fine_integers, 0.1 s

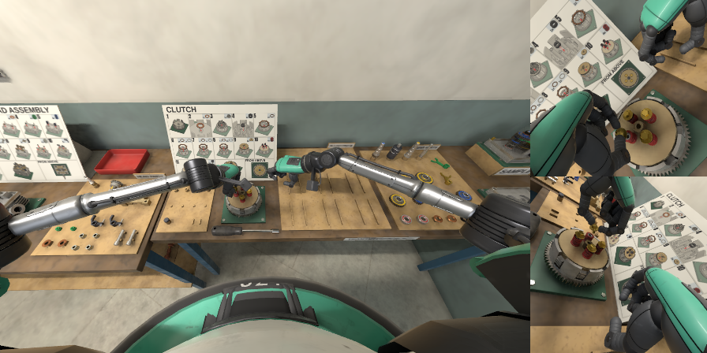R 468 -78 72, 8 16 -98, 46 87 18, 14, tips 17 26 106, 17 68 108, 6 43 74, -10 40 66, -21 39 60. L 430 84 94, 0 -1 -100, -96 29 0, 3, tips 18 -34 106, 19 -59 108, 7 -45 65, -10 -42 58, -21 -41 52. Base. Head -3 51. Camera 80 -3 595, 62 -3 -78, -5 -100 0
46789,-7759,7241,7385,29984,2725,1439,1704,2626,10649,1726,6781,10798,607,4349,7393,-952,4029,6572,-2119,3881,5981,42982,8392,9379,18625,-25206,147,319,1769,-3358,10589,1865,-5890,10828,671,-4463,6476,-1032,-4163,5768,-2143,-4078,5220,0,0,0,-514,8884

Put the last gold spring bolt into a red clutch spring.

46794,-7803,7239,7386,29983,2732,1433,1698,2644,10648,1688,6756,10805,607,4379,7372,-955,4037,6580,-2096,3879,5988,43140,8376,8798,18488,-25020,467,0,1789,-3556,10436,1843,-5516,10567,673,-4471,6477,-1003,-4132,5777,-2106,-4078,5215,11,2,1,-526,8859
